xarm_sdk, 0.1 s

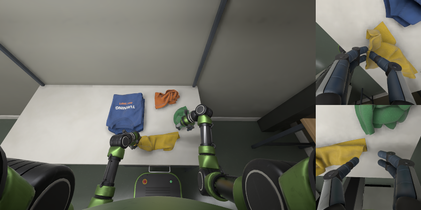R 453 -183 939, -1 3 -100, 10 -99 -3, 44, tips 0 -31 145, 12 30 147, -12 30 147. L 352 148 916, 0 0 -100, 76 -65 0, 1, tips 0 8 145, 12 -9 147, -12 -10 147. Base. Head 0 57. Camera 102 0 1795, 54 0 -84, 0 -100 0
right.set_servo_cartesian([452.8, -182.7, 938.9, -178.1, 0.5, 5.5])
right.set_gripper_position(293)
right.move_thumb(0.0, -30.8, 145.4)
right.move_index(11.5, 29.9, 146.7)
right.move_middle(-11.5, 29.7, 146.8)
left.set_servo_cartesian([352.1, 148.3, 916.1, -180.0, 0.1, 49.6])
left.set_gripper_position(4)
left.move_thumb(0.0, 8.2, 145.4)
left.move_index(11.5, -9.3, 147.3)
left.move_middle(-11.5, -9.6, 147.1)
base.move(0.0, 0.0, 0.0)
head.move(0.0, 57.3)

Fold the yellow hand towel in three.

right.set_servo_cartesian([457.8, -164.6, 918.2, -177.6, 0.4, 13.5])
right.move_thumb(0.0, -31.2, 145.4)
right.move_index(11.5, 29.5, 146.2)
right.move_middle(-11.5, 29.8, 146.8)
left.set_servo_cartesian([344.2, 164.2, 878.6, -180.1, 0.0, 49.7])
left.set_gripper_position(0)
left.move_thumb(0.0, -21.6, 126.9)
left.move_index(11.5, 14.2, 134.7)
left.move_middle(-11.5, 14.8, 134.4)
base.move(0.1, 0.2, 0.0)
